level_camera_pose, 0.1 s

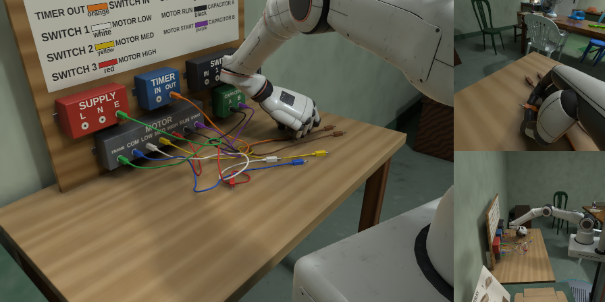R 194 500 1034, 17 88 45, 93 0 -36, 0, tips 24 52 153, 27 79 156, 9 64 89, -15 61 80, -31 59 72. Base. Camera 497, -2 48 88, 100 4 0
R549625509517588545593500464000t500500500i500500500m500500500r500500500l500500500 B500500500

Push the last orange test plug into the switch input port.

R549625509517588544593500464000t504519492i503481489l501500501
